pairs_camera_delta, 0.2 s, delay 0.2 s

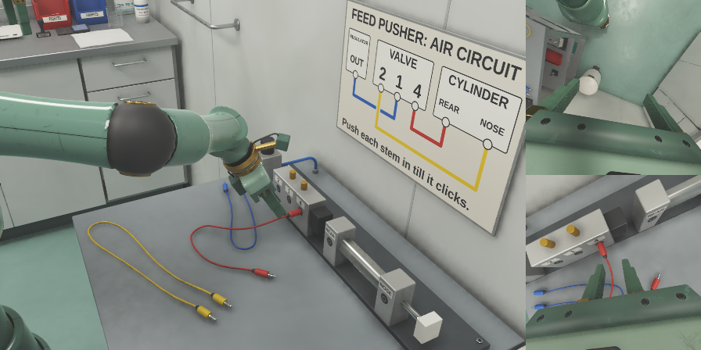R 28 61 1006, 48 67 57, 26 51 -82, 30. L -598 -369 1215, 0 85 52, -62 -41 67, 110. Base. Camera 680, 0 -85 -52

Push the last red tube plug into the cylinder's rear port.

R: position x=-37 y=+36 z=-30 rotation rx=-0.4 ry=+24.0 rz=+15.0 | L: position x=+0 y=+0 z=+0 | base forward=+0 left=+0 turn_left=+0.0
